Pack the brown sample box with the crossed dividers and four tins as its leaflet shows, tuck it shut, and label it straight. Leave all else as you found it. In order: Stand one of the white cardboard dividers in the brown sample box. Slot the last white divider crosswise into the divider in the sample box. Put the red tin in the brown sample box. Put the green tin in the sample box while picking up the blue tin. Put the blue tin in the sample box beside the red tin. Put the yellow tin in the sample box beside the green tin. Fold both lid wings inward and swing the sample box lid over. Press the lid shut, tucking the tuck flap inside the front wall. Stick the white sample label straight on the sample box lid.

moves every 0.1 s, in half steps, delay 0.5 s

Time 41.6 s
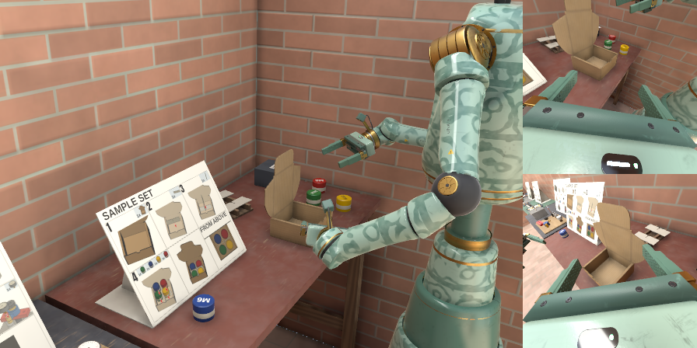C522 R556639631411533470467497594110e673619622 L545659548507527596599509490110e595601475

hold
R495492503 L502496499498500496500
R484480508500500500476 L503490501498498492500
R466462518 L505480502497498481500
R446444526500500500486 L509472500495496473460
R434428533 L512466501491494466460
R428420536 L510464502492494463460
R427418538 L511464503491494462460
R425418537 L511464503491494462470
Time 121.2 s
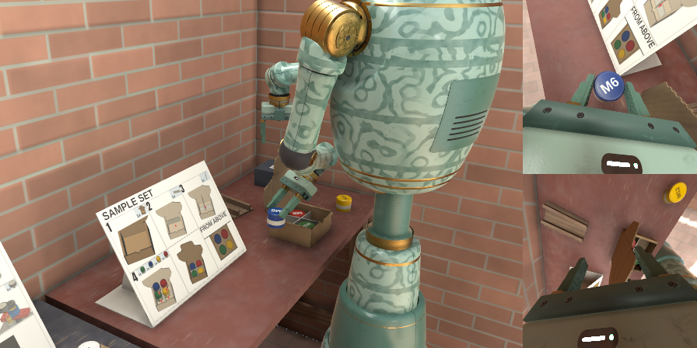C522 R518631645500600503600500498085e588560646 L512666587434566464452500588053e523603544

B501496483
hold
hold
L498498499
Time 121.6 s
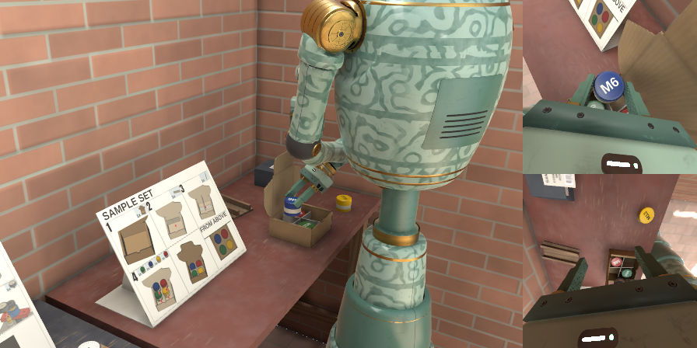C522 R539631660501600503598500481085e611560650 L524666604429566475467500594053e527603562

hold
hold
hold
hold
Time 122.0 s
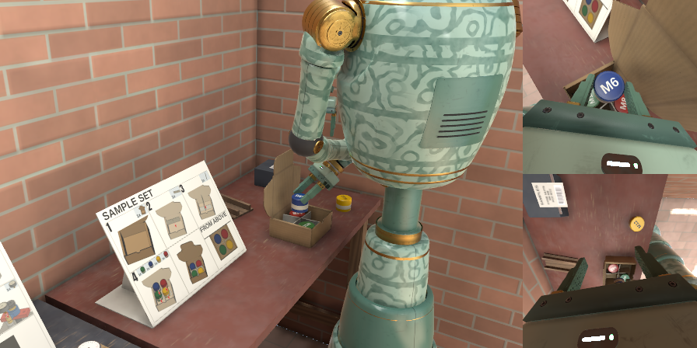C522 R550631666501600503596500474085e618560650 L530666611428567481474500597053e529603567

R509514496
R519532495 L502498501
R536556491 L503498502
R547576488
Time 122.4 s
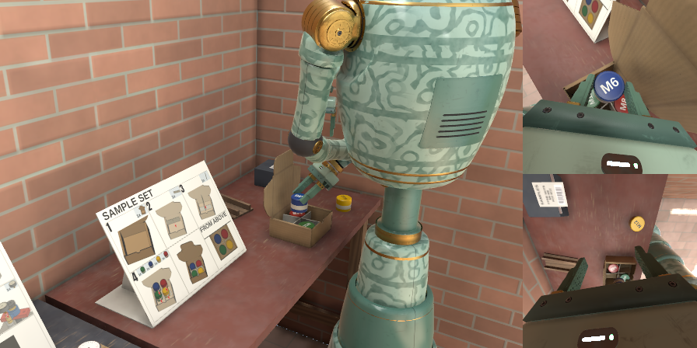C522 R549631666501600503597500474085e618560650 L530666611428567481474500597053e529603566

R555590486
R560596485
R559596484502502501500
R559596484
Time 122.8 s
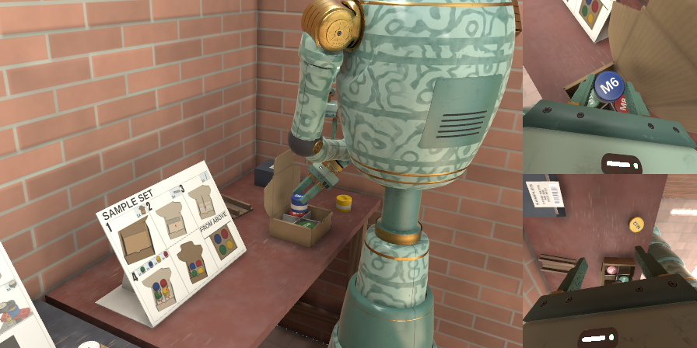C522 R551634665501600503597499474085e619562650 L530666611428567481474500597053e529603567

R555590486
R549580487
R534556490
R520534493
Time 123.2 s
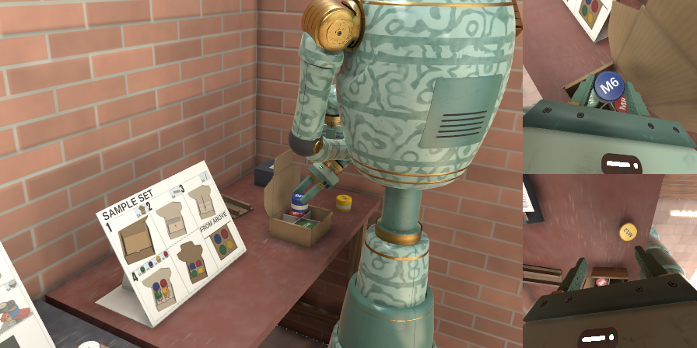C522 R563654662501600503596500474085e627571648 L530666611428567481474500597053e529603567

R509514496
hold
hold
hold
